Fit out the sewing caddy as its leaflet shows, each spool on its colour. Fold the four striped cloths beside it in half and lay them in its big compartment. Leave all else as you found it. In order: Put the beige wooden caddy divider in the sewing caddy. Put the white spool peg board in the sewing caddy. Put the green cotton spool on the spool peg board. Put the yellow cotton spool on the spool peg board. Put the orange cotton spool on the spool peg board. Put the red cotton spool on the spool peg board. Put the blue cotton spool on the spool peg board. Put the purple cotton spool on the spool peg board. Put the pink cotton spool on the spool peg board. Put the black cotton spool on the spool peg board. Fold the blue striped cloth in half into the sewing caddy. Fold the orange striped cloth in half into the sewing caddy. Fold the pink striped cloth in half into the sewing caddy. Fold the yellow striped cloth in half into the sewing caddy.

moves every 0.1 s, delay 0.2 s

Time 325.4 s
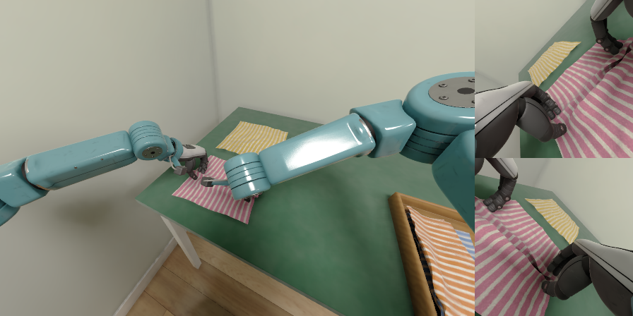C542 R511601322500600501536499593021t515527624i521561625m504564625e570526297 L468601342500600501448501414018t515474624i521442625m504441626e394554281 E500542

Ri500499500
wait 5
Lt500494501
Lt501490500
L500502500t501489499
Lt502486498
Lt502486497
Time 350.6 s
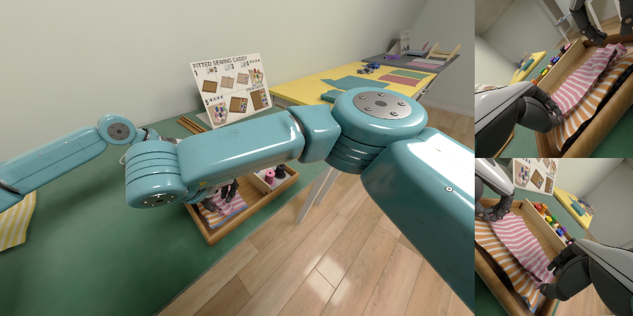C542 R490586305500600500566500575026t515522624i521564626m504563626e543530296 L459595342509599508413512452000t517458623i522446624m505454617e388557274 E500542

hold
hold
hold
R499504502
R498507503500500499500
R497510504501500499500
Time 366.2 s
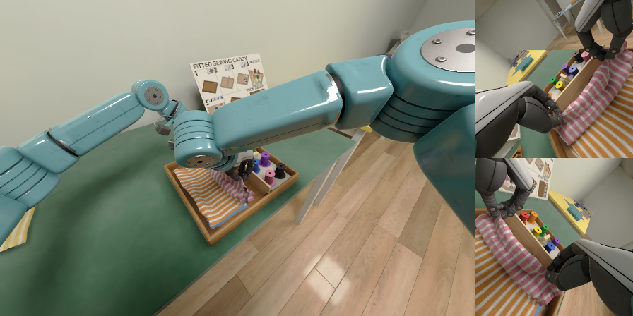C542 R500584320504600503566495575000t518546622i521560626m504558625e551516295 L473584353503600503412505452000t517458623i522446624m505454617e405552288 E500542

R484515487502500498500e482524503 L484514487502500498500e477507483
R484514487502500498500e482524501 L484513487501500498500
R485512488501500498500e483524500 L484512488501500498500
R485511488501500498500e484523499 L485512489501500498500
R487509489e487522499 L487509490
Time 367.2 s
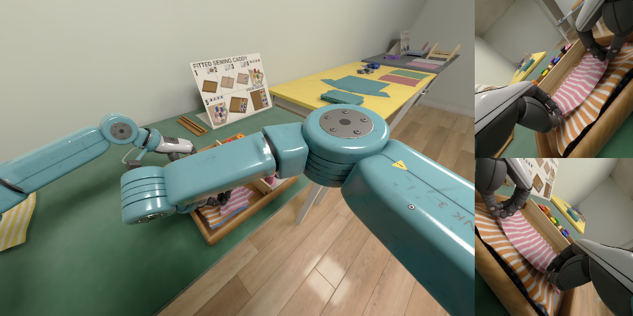C542 R487594309510599508565488575000t518546622i521560626m504558625e536535295 L460595343509599508413512452000t517458623i522446624m505454617e389558275 E500542

hold
R501500501
R502500503499500501500
R503500504
R504501505499500502500
R505501505499500502500
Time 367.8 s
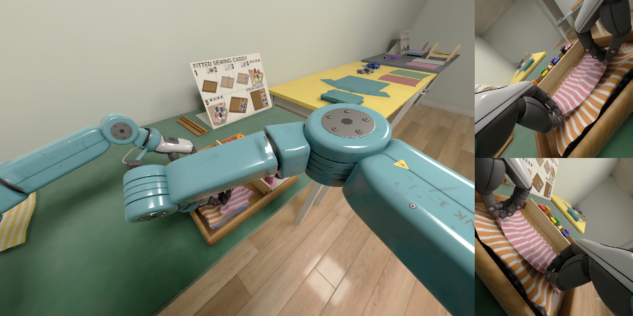C542 R488595310509599507566489575000t518546622i521560626m504558625e537535295 L460595343509599508413512452000t517458623i522446624m505454617e389557275 E500542

R506500505499500502500
R505500506499500501500
R504500505499500501500
R503500503499500501500
hold
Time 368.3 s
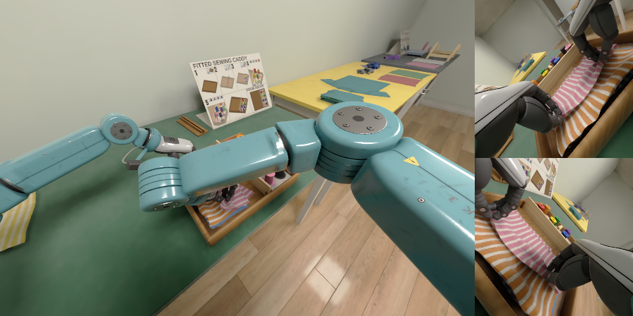C542 R490595313506600505566492575000t518546622i521560626m504558625e541535296 L460595343509599508413512452000t517458623i522446624m505454617e389557275 E500542

hold
hold
hold
R500502499499500501500
R501503498498500503500
R503503498497500504500
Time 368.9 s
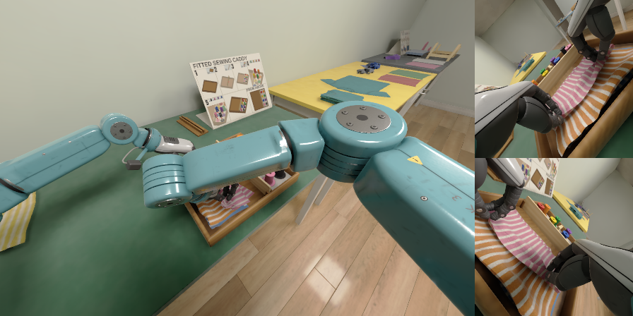C542 R491595313505600504566494575000t518546622i521560626m504558625e542535297 L460595343509599508413512452000t517458623i522446624m505454617e389557275 E500542

R503502498497500504500
hold
hold
hold
hold
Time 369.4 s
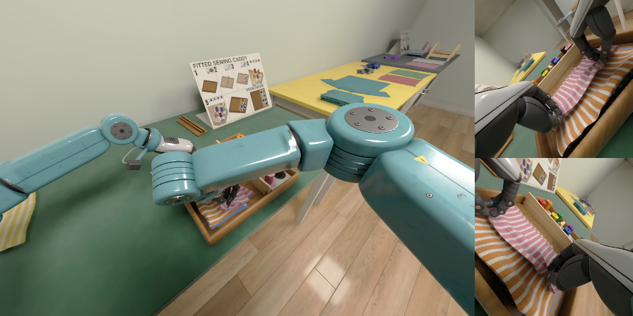C542 R491596312500600500566500575000t518546622i521560626m504558625e545536297 L460595343509599508413512452000t517458623i522446624m505454617e389557275 E500542

Ri499505500m500505499
Ri499506500
Ri499506501m500506500
Rt500501500i500508501m500508501
Ri500508500m500508501
Ri500507500m500508501
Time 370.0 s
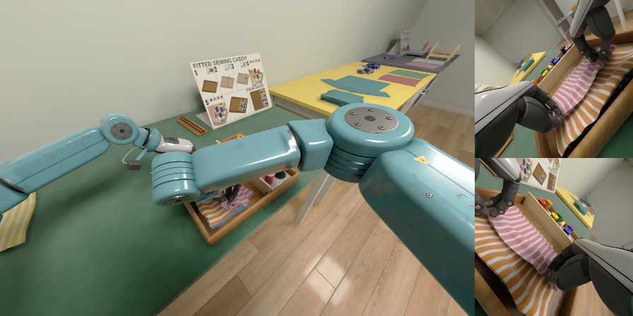C542 R491596312500600500566500575002t518548621i520566626m504564625e545536297 L460595343509599508413512452000t517458623i522446624m505454617e389557275 E500542

Ri500508500m500508501
Ri500509500m500508500
Ri500509500m500508500
Ri501508500m500508500
Ri501508499m500509500
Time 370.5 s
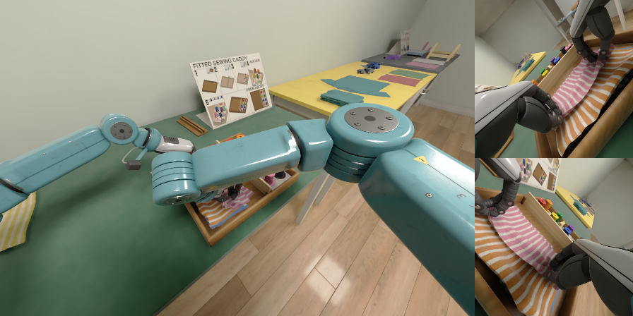C542 R491596312500600500566500575015t518549621i520580626m504577626e545536297 L460595343509599508413512452000t517458623i522446624m505454617e389557275 E500542

Ri501508499m500508500
Rm500508499
hold
hold
hold
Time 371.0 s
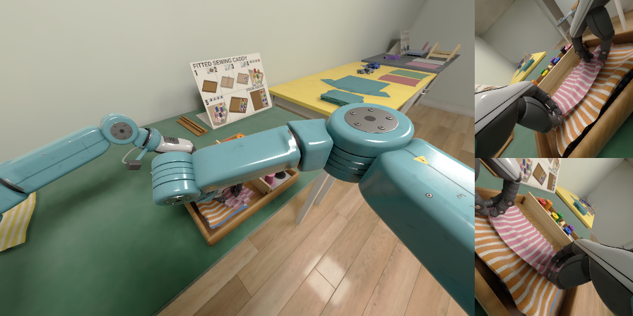C542 R491596312500600500566500575026t518549621i521590626m504589625e545536297 L460595343509599508413512452000t517458623i522446624m505454617e389557275 E500542

hold
Ri500505500m500505500
Ri500506500m500511500
Ri500511498m500511500
Ri500511498m500511499
Ri500511497m500511498
Ri500508498m500511498
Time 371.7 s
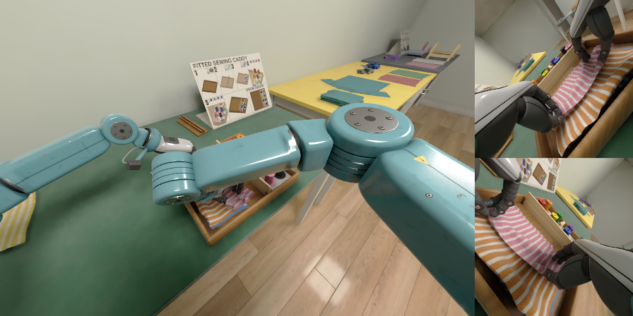C542 R491596312500600500566500575036t518549621i521598625m504600625e545536297 L460595343509599508413512452000t517458623i522446624m505454617e389557275 E500542

Ri501506498m500508499
Rm500506500
Rt500501500i500504499m500504500
Rm500504500
Rm500504500
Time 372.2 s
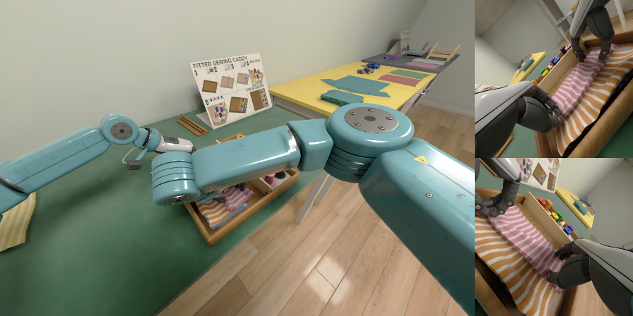C542 R491596312500600500566500575048t518549621i522609622m504614623e545536297 L460595343509599508413512452000t517458623i522446624m505454617e389557275 E500542

Ri500504499m500504500
Ri501504498m500503499
Ri501504498
Ri500503499m500501500
Rt497463504i499471506m500468503 Lt498513501i499490502m499480510
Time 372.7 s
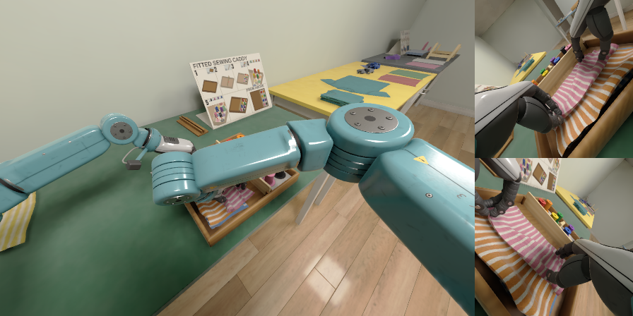C542 R491596312500600500566500575052t518549621i522614620m504619623e545536297 L460595343509599508413512452000t517458623i522446624m505454617e389557275 E500542

Rt498460504i499473506m500470503 L499500500t497521501i499482502m499470510
Ri499477504m500475501 L499499500499500501500t497530500i498473501m500461508
R500499500t499479499 L499498499t499522500i499479500m500481501
R499498500 L499498499499500501500t500516500i500485500m500488499
R499497499 L499498499499500502500t501507500
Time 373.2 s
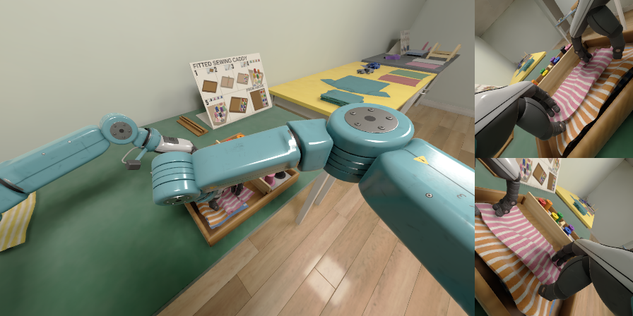C542 R491596312500600500566500575063t516513625i521590625m504590625e545536297 L460594343509599507413511452042t514480624i520426625m504422627e389557275 E500542

R499496499 L499496499498500502500m500497499
R499494499t500499500 L499494499498500502500
R499491499 L499492499498500502500
R499488498 L500490500498500503500
R500485498 L500487500498500503500
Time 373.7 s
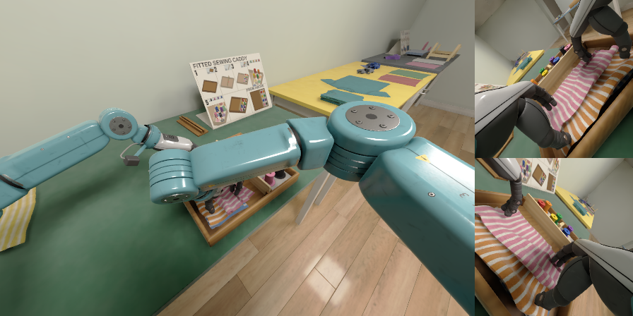C542 R491594312500600501566499575070t515505624i521589625m504590625e545534297 L459592342505600504413507452060t515491624i521416625m504416625e389555276 E500542

R500482497 L500484500498500503500
R500480496 L500482500498500502500
R500479495e500481497 L501480501
R500479495e499474495 L501479501499500501500
R500480494e498471493 L500480501
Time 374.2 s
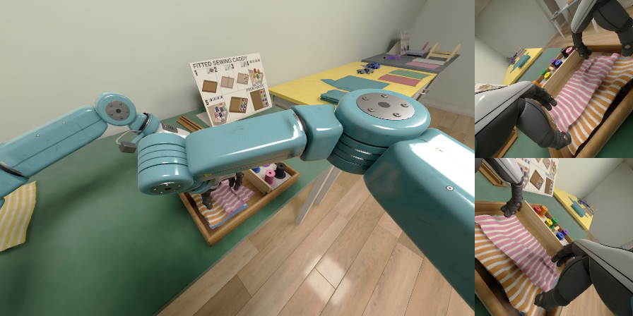C542 R491585310500600501566500575070t515505624i521589625m504590625e545528296 L459584342501600501412501452060t515491624i521416625m504415625e391551279 E500542

R500483495e499478494 L500484501
R500487496e501486496 L501488500
R500492498e499494498 L501492500
hold
R500499500
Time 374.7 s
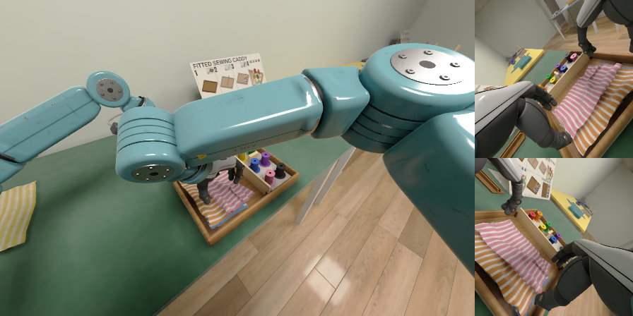C542 R491576308500600501566499575070t515505624i521589625m504590625e545518294 L460576342500600500412500452060t515491624i521416625m504415625e393547281 E500542

hold
hold
R503500509500497500500t500506500i500494500m500494500 L499500506500495500500t500493500i500505500m500505500
R508500519500494500500t500512500i500488500m500489500 L499500512500490500500
R513500529499490500500t500502500i500498500m500496500 L500499517500486500500m500505500
R515500535500488500500t500507500i500496500m500498500e524490500 L499499520500483500500t500499500i500501500m500501500
